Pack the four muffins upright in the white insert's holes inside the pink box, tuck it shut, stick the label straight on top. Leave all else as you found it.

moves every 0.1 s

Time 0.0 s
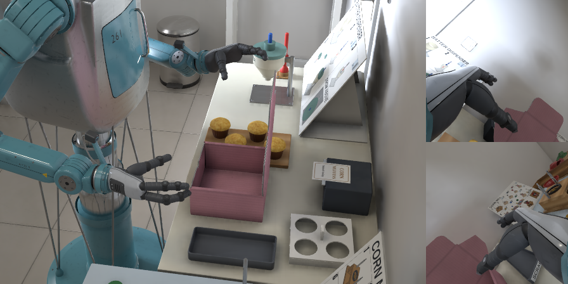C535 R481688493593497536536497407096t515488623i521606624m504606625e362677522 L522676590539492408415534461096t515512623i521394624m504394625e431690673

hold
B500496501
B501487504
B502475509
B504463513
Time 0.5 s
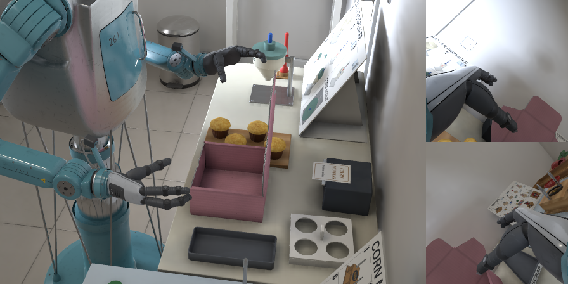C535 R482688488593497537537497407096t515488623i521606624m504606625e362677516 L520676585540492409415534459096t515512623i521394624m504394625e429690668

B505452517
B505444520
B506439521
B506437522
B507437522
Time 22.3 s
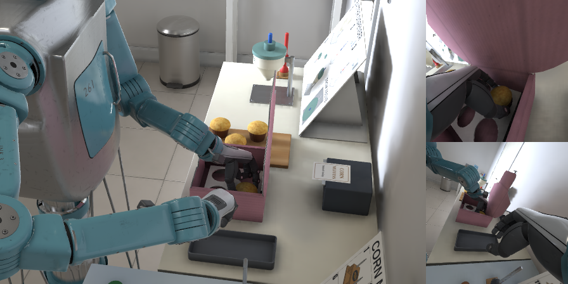C535 R501695460496594533563477575025t515526625i521567625m504567626e426640398 L521727525523594474426500433030t515483625i516421625m506456567e448691579

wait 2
Lt500498500i500502500
Lt500501500i500499500
hold
Lt500502500i500498500
Lt500502500i500498500
Lt500503500i500497500
Lt500509500i500492500m500500503
Lm500500505
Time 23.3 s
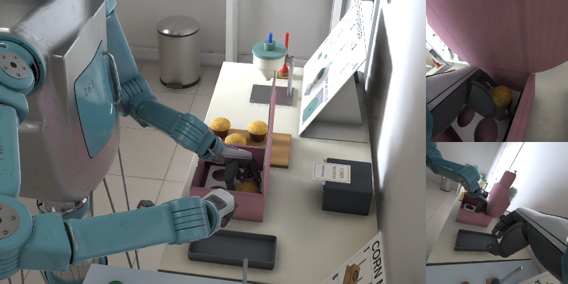C535 R501695460496594533563477575025t515526625i521567625m504567626e426640398 L521727525523594474426500433040t515490625i515414625m506456568e448691579

Lm500500506
Li500499500
L500495500
L500485500m500500501e505499501
L500474504m500500501e506498503
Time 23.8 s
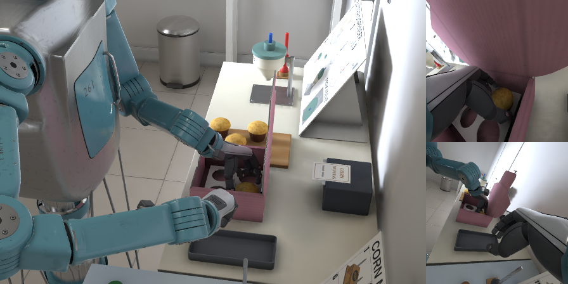C535 R501695460496594533563477575025t515526625i521567625m504567626e426640398 L521723525523594474426500433046t515495625i515411625m506456573e449691579

L499466512e506499507
L498465524502502501500
L498471537504507502500
L498479547506510503500
L497487551507511504500e502497546
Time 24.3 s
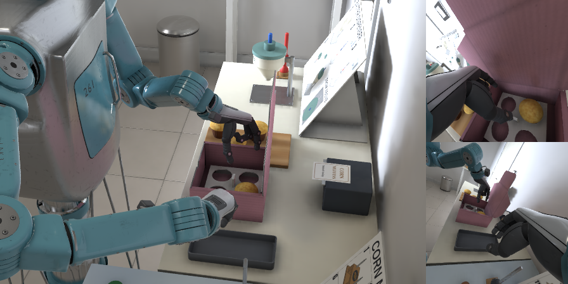C535 R501695460496594533563477575025t515526625i521567625m504567626e426640398 L520708542518596478419501441046t515495625i515411625m506456574e451691590

L496492552507512505500
L497496553508512505500
L497501551508513505500
L497507549508514505500
L498513540507512504500e490486542
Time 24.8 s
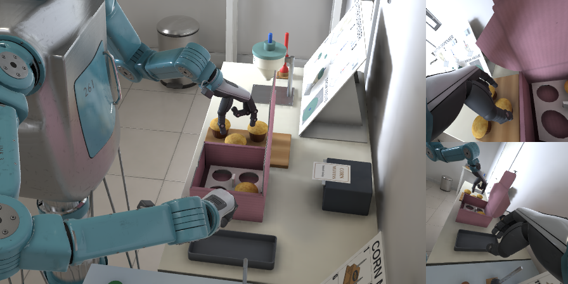C535 R501695460496594533563477575025t515526625i521567625m504567626e426640398 L518709569505599489408501462046t515495625i515411625m506456574e448687615

L499519526504507502500e491490528
L499517513502503501500
L499509504
L500502501
hold
hold
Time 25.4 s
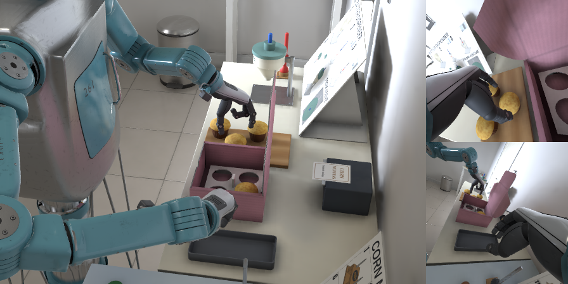C535 R501695460496594533563477575025t515526625i521567625m504567626e426640398 L517714574503600492406500466046t515495625i515411625m506456574e445684623

L500511499
L500522499
L500526499
L500522499
L500513499
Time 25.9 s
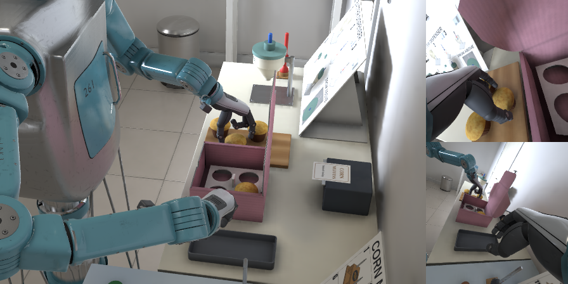C535 R501695460496594533563477575025t515526625i521567625m504567626e426640398 L518723574503600492406500466046t515495625i515411625m506456574e442685622

L500505500
L500501500
hold
hold
Lt500497500i500505500
hold
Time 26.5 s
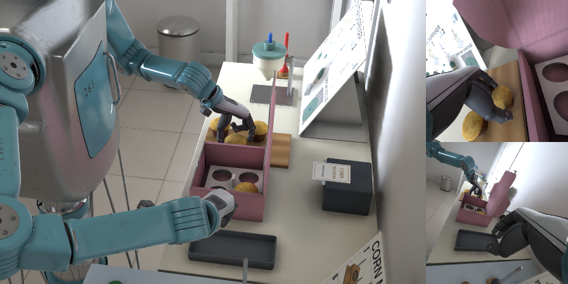C535 R501695460496594533563477575025t515526625i521567625m504567626e426640398 L518724574503600492406500466043t515493625i515414625m506456574e442686622

Li500505500
Lt500497500i500505500
Li500505500
Lt500497500i500505500
Lt500497500i500505500
Lt500499500i500502500
Lt500496500i500504500m500500498
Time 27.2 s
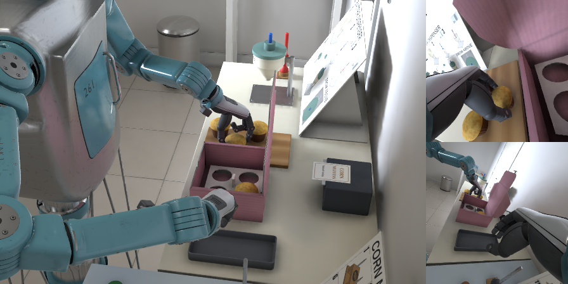C535 R501695460496594533563477575025t515526625i521567625m504567626e426640398 L518724574503600492406500466037t515490625i515421626m506456574e442686622

Lm500500497
L500495500t500495499i500505499m500500497
L500486500t500494499i500506499m500500497
L499474497m500500497
L497463492m500500497
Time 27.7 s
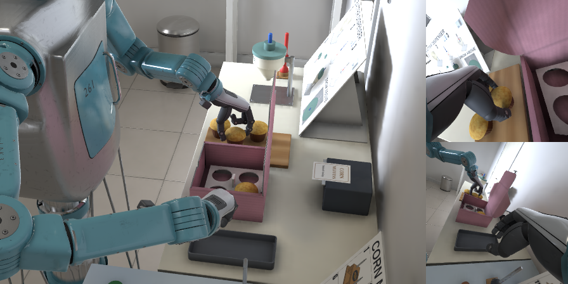C535 R501695460496594533563477575025t515526625i521567625m504567626e426640398 L517717573503600492406500466034t515489624i515423625m506456569e443685622

L494459483500499500500m500500497e519500487
L491462474500498501500
L489471465500498501500
L487481458500498500500
L486496456500498500500
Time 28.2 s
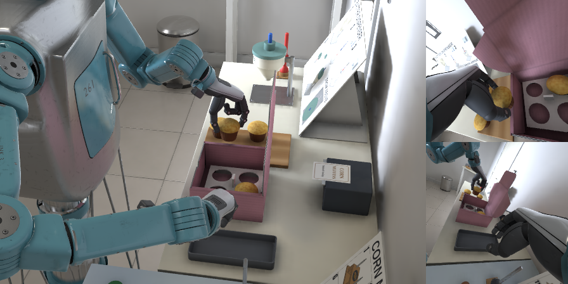C535 R501695460496594533563477575025t515526625i521567625m504567626e426640398 L512702556504600491407500463033t515488624i515423625m506456567e452688609

L487512458500498500500t501494500i501506500
L490522468
L494525481e494504491
L497520492500500500500
L499510498
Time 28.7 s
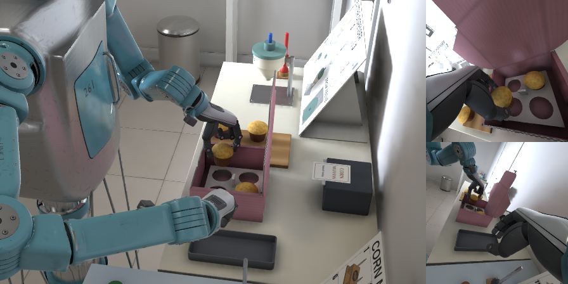C535 R501695460496594533563477575025t515526625i521567625m504567626e426640398 L508712545504600492408500461032t515487624i515424625m506456567e451691599

hold
hold
L501511501
L502523501
L501528501
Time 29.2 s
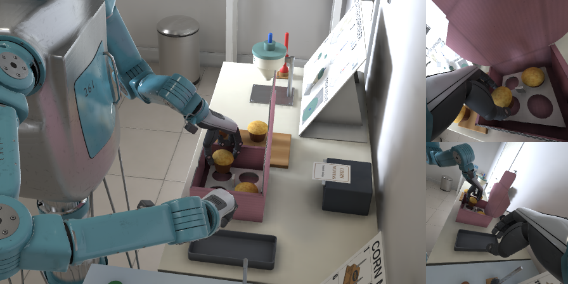C535 R501695460496594533563477575025t515526625i521567625m504567626e426640398 L509718545503600492408500461032t515487624i515424625m506456567e449691600

L500526501
L500523501
L500518500
L500510500
hold
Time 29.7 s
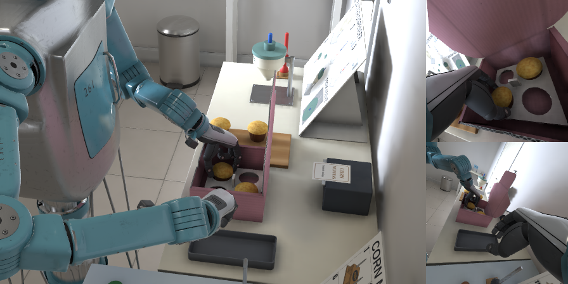C535 R501695460496594533563477575025t515526625i521567625m504567626e426640398 L509727545504600492408500461031t515487624i515425625m506456567e445692601

Lt499494500i500506499
hold
hold
Lt500497500i500502500
Lt501500500i501499500
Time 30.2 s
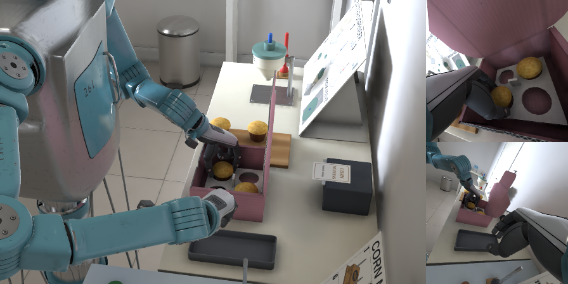C535 R501695460496594533563477575025t515526625i521567625m504567626e426640398 L508727545504600492408500461030t515486624i515426625m506456567e445692601

Lt501502500i500498500
Lt500503500i500498500
Lt500503500i500497500
Lt500504500i500497500
Lt500508500i500489500m500500503
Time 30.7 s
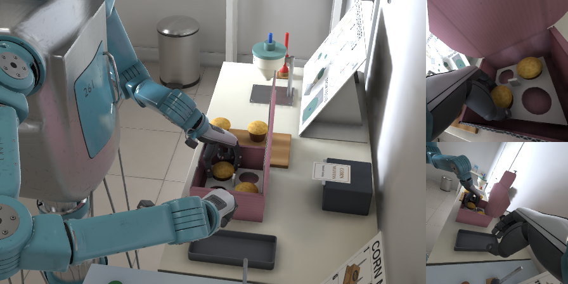C535 R501695460496594533563477575025t515526625i521567625m504567626e426640398 L508727545504600492408500461036t515490624i515421625m506456567e445692601

Li500490500m500500505
Lt500503500m500500506
hold
L500495500m500500503
L500484500e507498500
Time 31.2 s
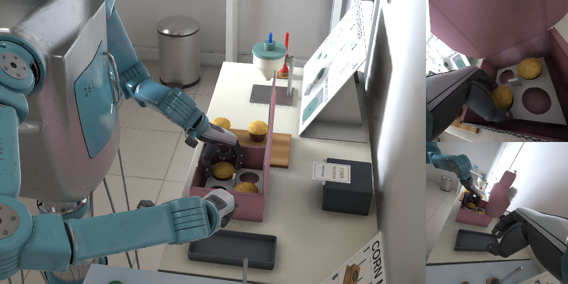C535 R501695460496594533563477575025t515526625i521567625m504567626e426640398 L508725545504600492408500461045t515495624i515412625m506457574e445692601

L503472503e511496501
L506463509e514495502
L509465514501504500500
L510475517502510500500
L510485518502516500500
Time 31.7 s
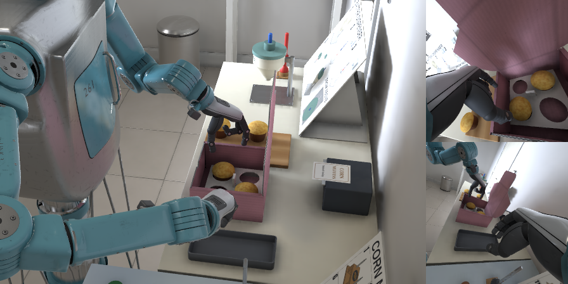C535 R501695460496594533563477575025t515526625i521567625m504567626e426640398 L512710551503600493405501470045t515495625i515412625m506457574e452689605

L510490519502518500500
L511492520503519499500
L512494521503519499500
L512495521503519499500
L512497522502519500500
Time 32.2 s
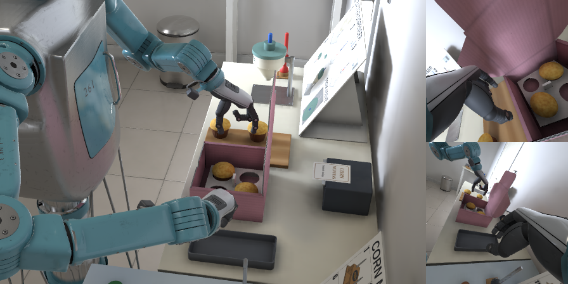C535 R501695460496594533563477575025t515526625i521567625m504567626e426640398 L518706562503600497400503505045t515495625i515412625m506457574e454682622

L512497523502519500500
L513498524502519499500e502474534
L513499523503519499500
L513501523503519499500
L513501522502518499500
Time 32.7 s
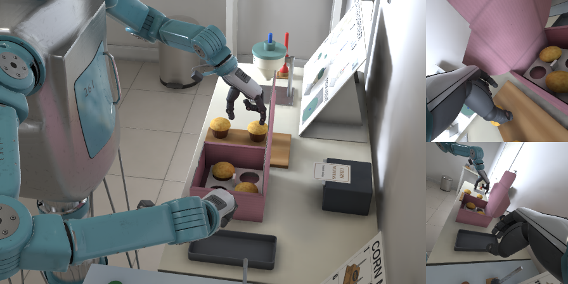C535 R501695460496594533563477575025t515526625i521567625m504567626e426640398 L525706574504600501408503539045t515495625i515412625m506457574e455669638

L512502522502518500500
L511503520503519500500
L511505519503519499500
L510506517502519499500
L509507515502519500500
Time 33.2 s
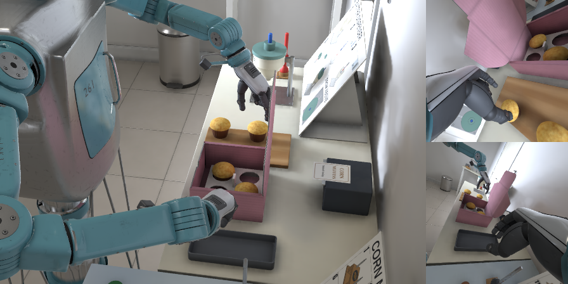C535 R501695460496594533563477575025t515526625i521567625m504567626e426640398 L530708584505600504426501567045t515495625i515412625m506457574e456659646

L508511513502516500500
L508516511502510499500
L505515507501505499500
L502508503
hold
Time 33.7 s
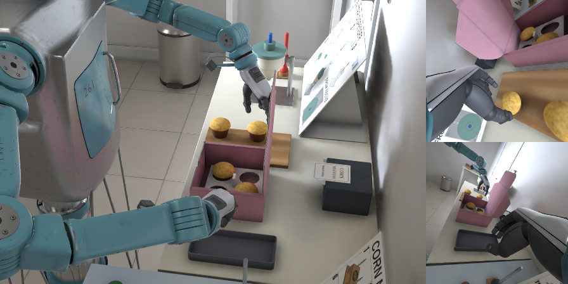C535 R501695460496594533563477575025t515526625i521567625m504567626e426640398 L533714588507600505436500577045t515495625i515412625m506457574e458658646

hold
L500511501
L501522502
L501526502
L501523501
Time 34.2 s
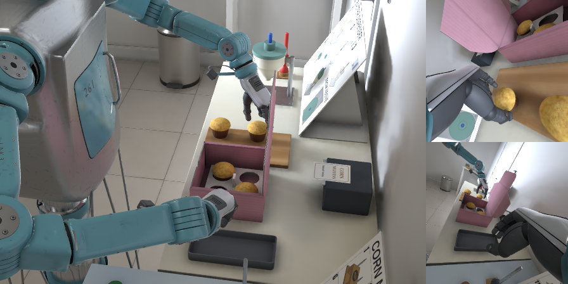C535 R501695460496594533563477575025t515526625i521567625m504567626e426640398 L534722589507600505436500577045t515495625i515412625m506457574e457661644

L500514500
hold
L500500500
L500500500
hold
Lt500496500i500506500
hold
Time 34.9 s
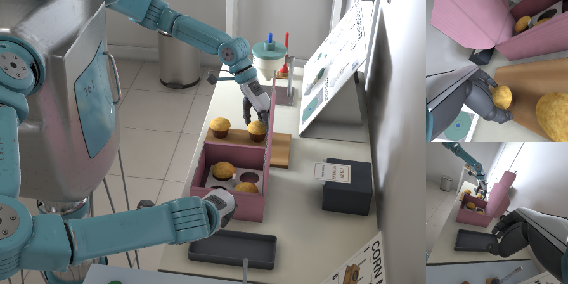C535 R501695460496594533563477575025t515526625i521567625m504567626e426640398 L534724589507600505436500576042t515493625i515415625m506457574e457662643

Lt500496500
Lt500496500i500505500
Li500505500
Lt500497500i500505500
Lt500499500i500502500
Lt500496500i500504500m500500497
L500494499
L499484498t500494500i500505500m500500497
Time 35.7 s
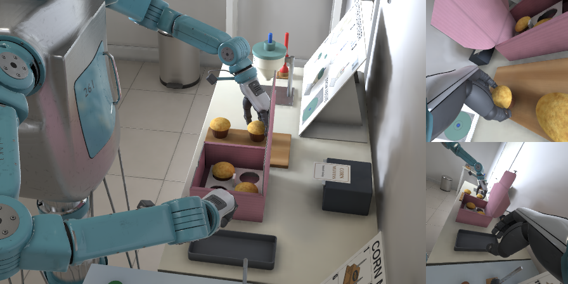C535 R501695460496594533563477575025t515526625i521567625m504567626e426640398 L534724589507600505436500576036t515489625i515421625m506456572e457662643

L495473490500501500500t501494500m500500497
L489466478500502500500i501505500m500500497
L484466467500503501500m500500497
L481470460500504501500m500500497
L479477455500505500500
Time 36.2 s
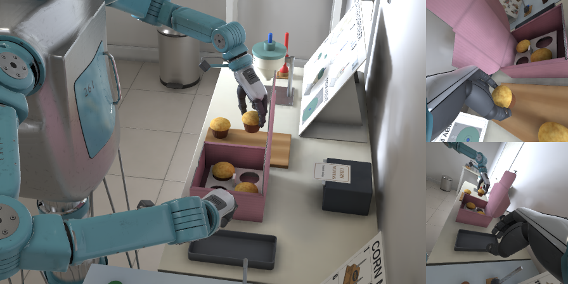C535 R501695460496594533563477575025t515526625i521567625m504567626e426640398 L528708576507600505439500579034t515488625i516422626m506456568e459660644

L477482452500505500500
L477487451500504500500
L477490450500504500500t500494499i500506499
L476495450500505500500
L476499450499505500500
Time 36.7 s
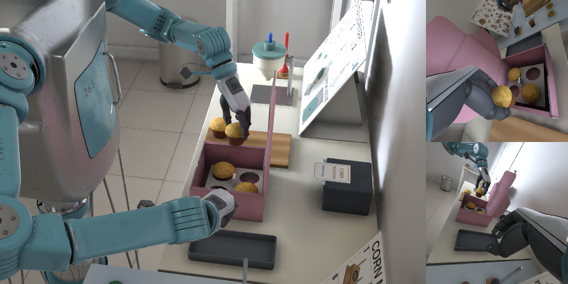C535 R501695460496594533563477575025t515526625i521567625m504567626e426640398 L516702551508600505445500584033t515488624i516423625m506456567e466668631

L477506451499505501500
L478512452500505500500
L482519460500504500500
L488524474
L494520488
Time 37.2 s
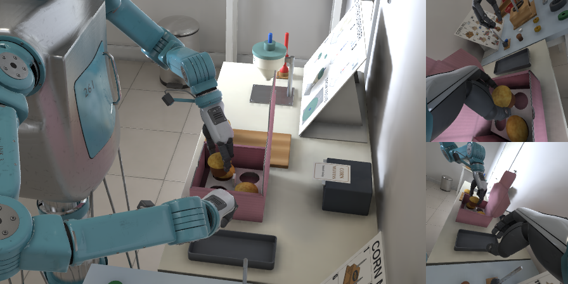C535 R501695460496594533563477575025t515526625i521567625m504567626e426640398 L506709529507600504451500587032t515487624i515423625m506456567e468678615

L497510496
hold
L500500500
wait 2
Lt500494500i500505500
L501500500
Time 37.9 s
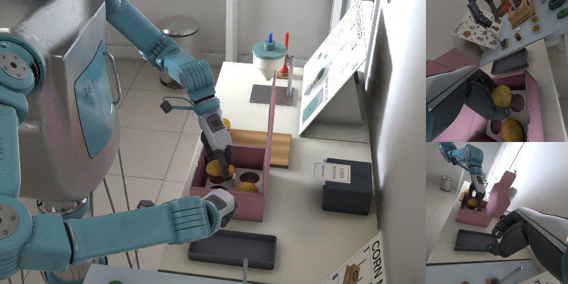C535 R501695460496594533563477575025t515526625i521567625m504567626e426640398 L505712528507600504451500587031t515486624i515424625m506456567e467679614

L501500501
hold
hold
hold
L500511500
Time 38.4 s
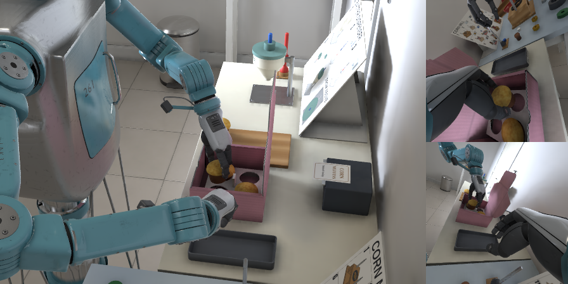C535 R501695460496594533563477575025t515526625i521567625m504567626e426640398 L505712528508600504451500587031t515486624i515424626m506456567e467679614

L500523501
L499528501
L499526500
L500522500
L500518500
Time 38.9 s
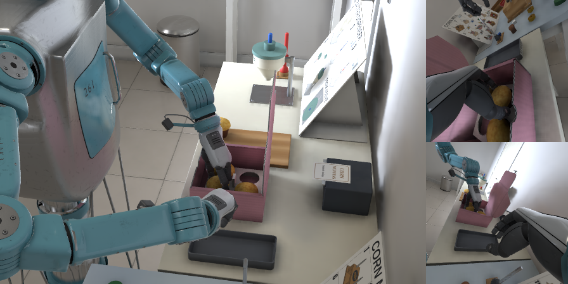C535 R501695460496594533563477575025t515526625i521567625m504567626e426640398 L505725528507600504451500587030t515486624i515424626m506456567e463681614

L500510500
hold
L500500500
hold
hold
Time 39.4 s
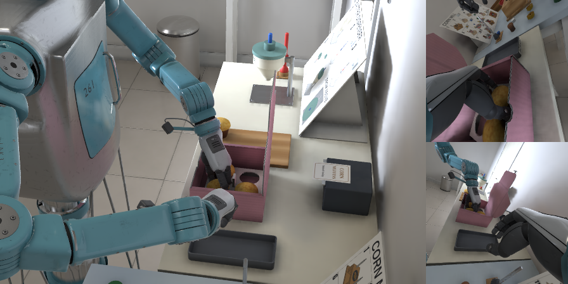C535 R501695460496594533563477575025t515526625i521567625m504567626e426640398 L505727528507600504451500587029t515485624i515425626m506456567e462682614

Lt499498500i500503500
Lt500501500i500499500
Lt500502500i500498500
Lt500502500i500497500
Lt500503500i500497500
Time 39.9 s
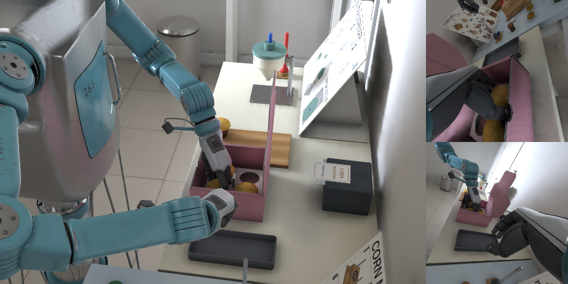C535 R501695460496594533563477575025t515526625i521567625m504567626e426640398 L505727528507600504451500587033t515487624i515422626m506456567e462682614

Lt500503500i500497500
Lt500508500i500491500m500500503
Li500491500m500500505
Lt500505500m500500506
hold
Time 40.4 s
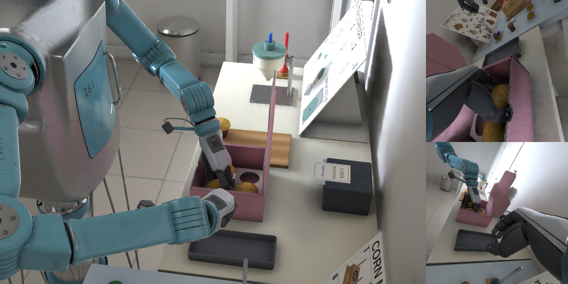C535 R501695460496594533563477575025t515526625i521567625m504567626e426640398 L505727528507600504451500587045t515495624i515412626m506457572e462682614

L500495500m500500503
L500485500
L500474505
L500467514
L500467526501500499500
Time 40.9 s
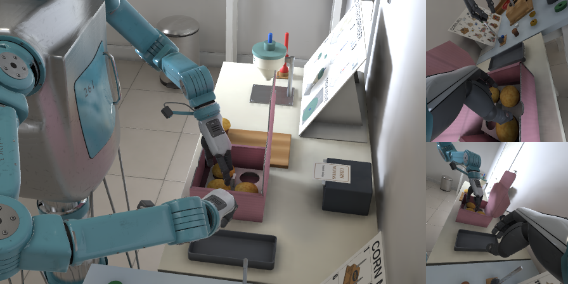C535 R501695460496594533563477575025t515526625i521567625m504567626e426640398 L505715532508600504451501587046t515495624i515412626m506457574e464679617

L499473539502500497500
L499481548503500495500
L499488552503500495500
L499492552503499495500
L499495553504499495500
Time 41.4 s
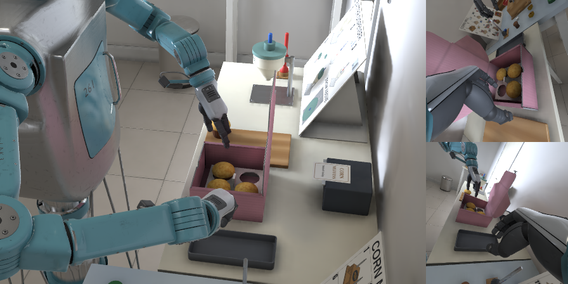C535 R501695460496594533563477575025t515526625i521567625m504567626e426640398 L505707558517598509451501587046t515495624i515412626m506457574e458667638

L499497553504500494500
L500500553504500494500
L500504553504499494500
L500509552504499494500
L501514543503500494500
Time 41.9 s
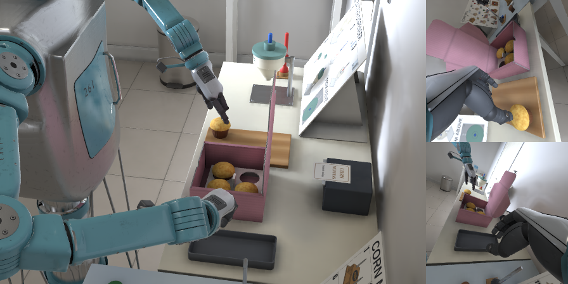C535 R501695460496594533563477575025t515526625i521567625m504567626e426640398 L505709586527595516450500587046t515495624i515412626m506457574e445644657

L502519530502500496500
L502517516
L501509506
L500502501
hold
hold
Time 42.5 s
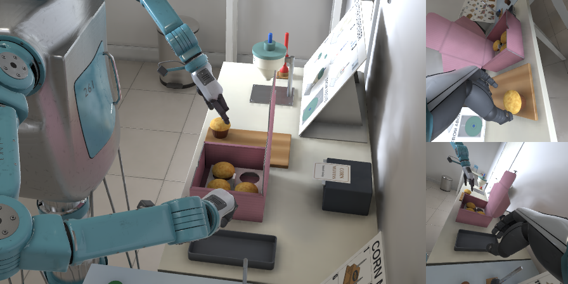C535 R501695460496594533563477575025t515526625i521567625m504567626e426640398 L506714592530594517450500587046t515495624i515412626m506457574e443640659

L501511502
L502521504
L503525504
L503522503
L502514501
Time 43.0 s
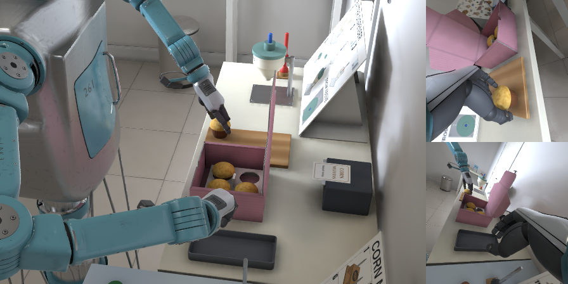C535 R501695460496594533563477575025t515526625i521567625m504567626e426640398 L507724593529594517450500587046t515495624i515412626m506457574e442646658

L500505500
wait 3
Lt500495500i500504500
hold
hold
Lt500496500i500504500
Lt500496500i500504500
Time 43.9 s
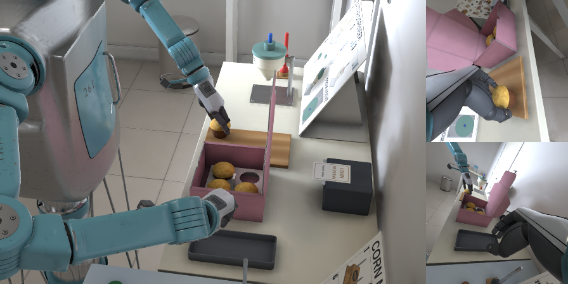C535 R501695460496594533563477575025t515526625i521567625m504567626e426640398 L507725593529594517450500587038t515490624i515417626m506457574e442646657

Li500504500
Lt500501500i500500499
Lt500498500i500503500m500500499
Lt500496500i500505500m500500497
Lt500494500
L501494499t501494500i501505500m500500497
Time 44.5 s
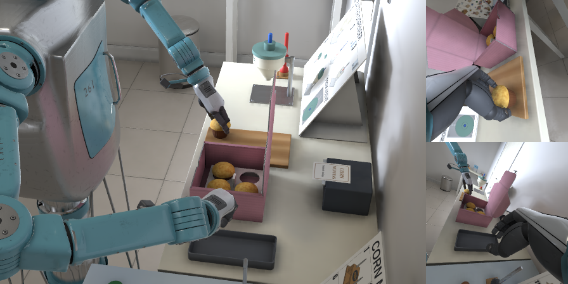C535 R501695460496594533563477575025t515526625i521567625m504567626e426640398 L507725593529594517450500587035t515488625i515420626m506457572e442646657

L501484498i501505500m500500497
L504473490i500506499m500500497
L508466477500499500500m500500497
L512466465500498500500
L515471457500498500500e523531479
